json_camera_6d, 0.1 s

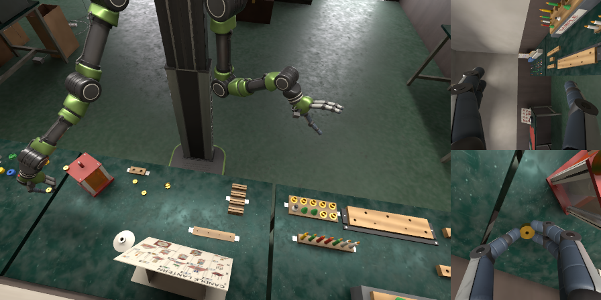R -833 186 1083, -3 58 81, 91 -33 26, 16, tips 0 -17 145, 12 16 146, -12 16 146. L 405 -114 912, 79 57 -21, -14 50 85, 126, tips 0 75 145, 12 -74 147, -12 -74 147. Base. Camera 1176, 3 -58 -81
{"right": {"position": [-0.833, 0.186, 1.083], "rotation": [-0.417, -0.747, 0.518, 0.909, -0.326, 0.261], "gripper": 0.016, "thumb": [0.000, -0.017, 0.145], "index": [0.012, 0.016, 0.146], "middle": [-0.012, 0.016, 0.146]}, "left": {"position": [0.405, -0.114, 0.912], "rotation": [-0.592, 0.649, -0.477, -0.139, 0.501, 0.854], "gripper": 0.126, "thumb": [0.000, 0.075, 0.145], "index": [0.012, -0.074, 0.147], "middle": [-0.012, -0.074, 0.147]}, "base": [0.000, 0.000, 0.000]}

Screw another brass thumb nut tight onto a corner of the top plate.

{"right": {"position": [-0.835, 0.185, 1.084], "rotation": [-0.417, -0.746, 0.520, 0.909, -0.327, 0.259], "gripper": 0.001, "thumb": [0.000, -0.008, 0.142], "index": [0.012, 0.010, 0.144], "middle": [-0.012, 0.010, 0.145]}, "left": {"position": [0.402, -0.117, 0.911], "rotation": [-0.592, 0.650, -0.477, -0.137, 0.503, 0.854], "gripper": 0.126, "thumb": [0.000, 0.075, 0.145], "index": [0.012, -0.074, 0.147], "middle": [-0.012, -0.074, 0.147]}, "base": [0.006, 0.014, -0.011]}
